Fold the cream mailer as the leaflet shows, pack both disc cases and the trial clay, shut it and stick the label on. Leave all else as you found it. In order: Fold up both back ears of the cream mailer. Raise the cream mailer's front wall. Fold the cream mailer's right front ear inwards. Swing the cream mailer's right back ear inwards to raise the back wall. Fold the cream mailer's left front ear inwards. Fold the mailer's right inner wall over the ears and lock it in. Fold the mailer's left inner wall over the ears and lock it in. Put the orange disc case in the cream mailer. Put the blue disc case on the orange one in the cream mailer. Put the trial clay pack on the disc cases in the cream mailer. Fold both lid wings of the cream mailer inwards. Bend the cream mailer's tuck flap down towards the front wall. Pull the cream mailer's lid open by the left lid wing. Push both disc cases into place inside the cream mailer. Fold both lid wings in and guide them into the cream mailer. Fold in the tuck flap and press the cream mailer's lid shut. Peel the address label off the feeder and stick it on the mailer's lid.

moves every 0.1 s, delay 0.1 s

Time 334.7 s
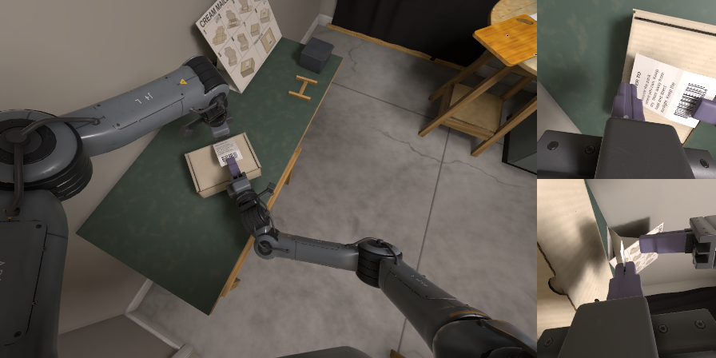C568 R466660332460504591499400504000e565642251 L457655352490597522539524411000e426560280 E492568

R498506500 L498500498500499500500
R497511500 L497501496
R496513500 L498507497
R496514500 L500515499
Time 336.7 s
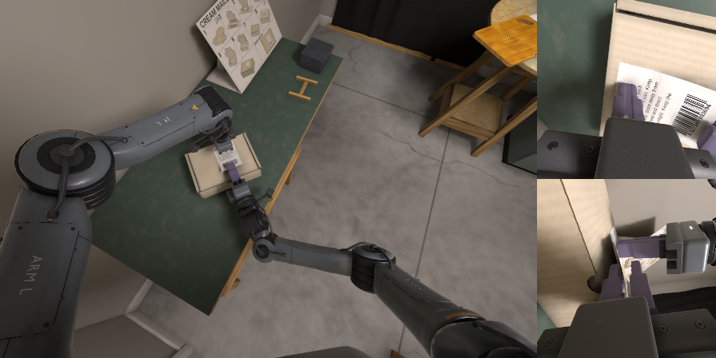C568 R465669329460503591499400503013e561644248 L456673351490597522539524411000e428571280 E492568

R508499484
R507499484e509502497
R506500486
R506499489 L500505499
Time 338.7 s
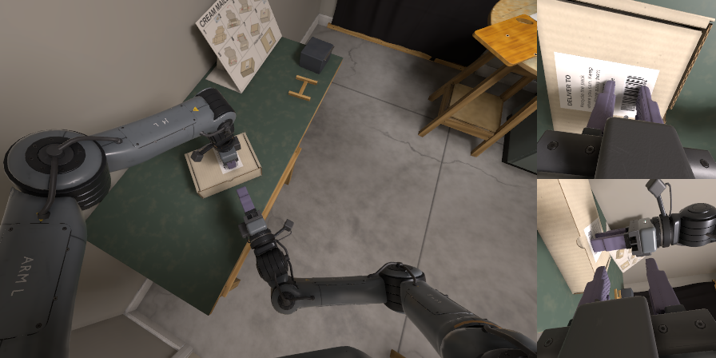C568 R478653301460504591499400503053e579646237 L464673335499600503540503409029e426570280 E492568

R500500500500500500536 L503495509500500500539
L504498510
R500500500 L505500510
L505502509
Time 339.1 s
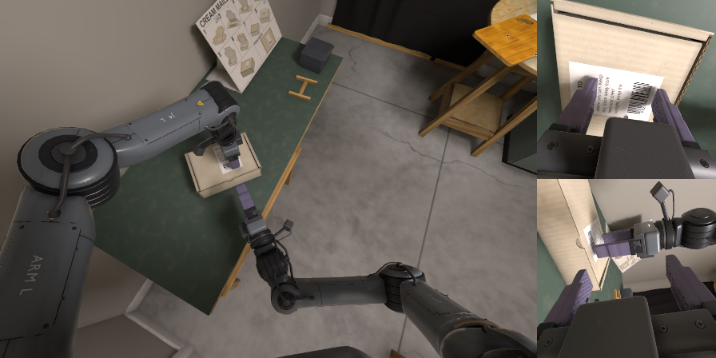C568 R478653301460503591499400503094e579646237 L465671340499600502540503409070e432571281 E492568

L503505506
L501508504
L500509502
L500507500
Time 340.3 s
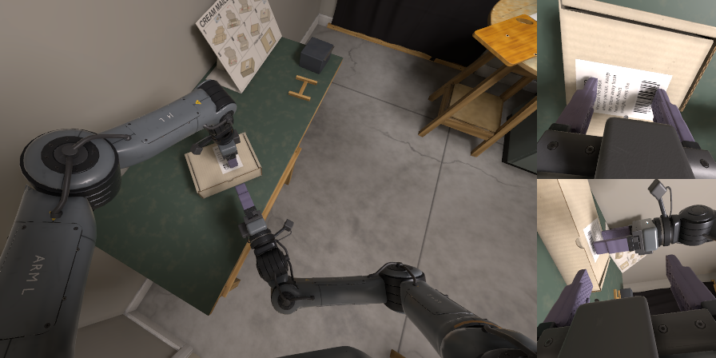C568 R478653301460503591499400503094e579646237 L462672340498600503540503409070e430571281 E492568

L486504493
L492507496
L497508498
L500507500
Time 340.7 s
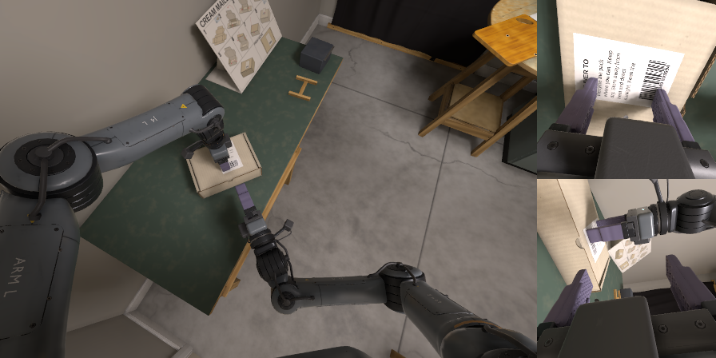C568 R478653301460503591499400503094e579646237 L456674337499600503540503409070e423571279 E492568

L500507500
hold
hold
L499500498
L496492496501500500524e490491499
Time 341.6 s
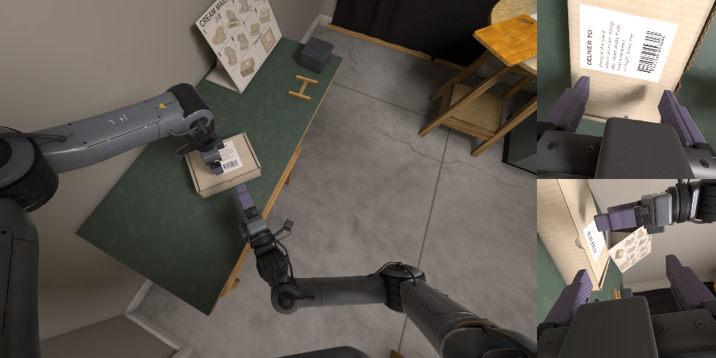C568 R479652304460503591499400503094e580646241 L450660334494599513540514409094e408559278 E492568

L478468477508500504500
L483474482507500503500
L492486490
hold
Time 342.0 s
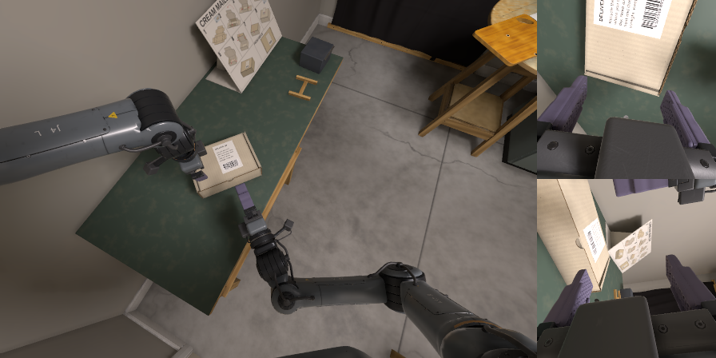C568 R479653304460503591499400503094e580646241 L443649326491597523539525411094e396552270 E492568

L500500500
hold
hold
hold
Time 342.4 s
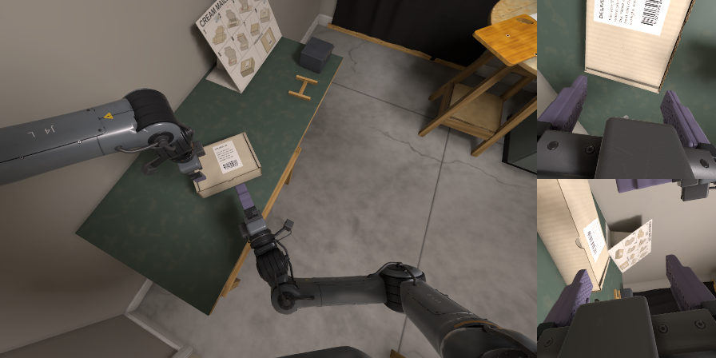C568 R479653304460503592499400503094e580646241 L443649326491597522539524411094e396552270 E492568

hold
hold
hold
hold
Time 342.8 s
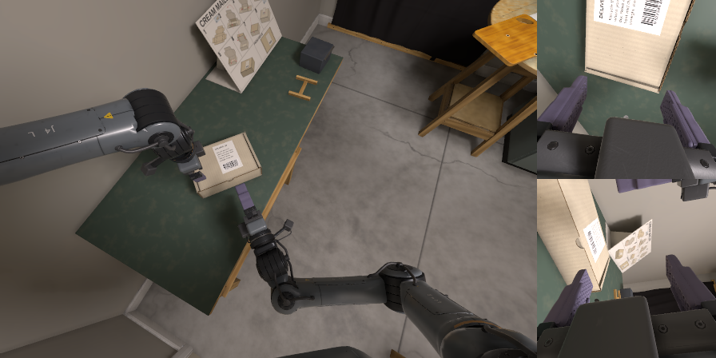C568 R479653304460503592499400503094e580646241 L443649326491597522539524411094e396552270 E492568

hold
hold
hold
hold
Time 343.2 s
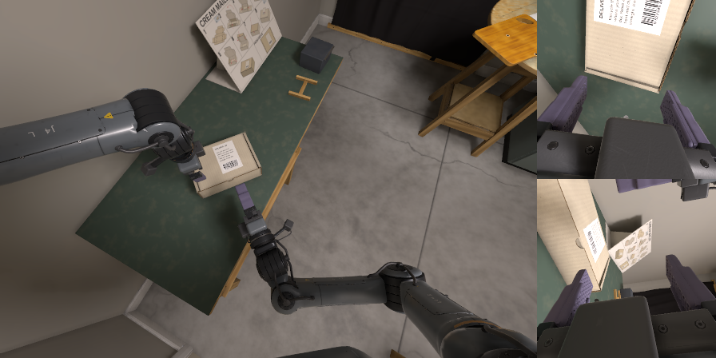C568 R479653304460503592499400503094e580646241 L443649326491597522539524411094e396552270 E492568

done
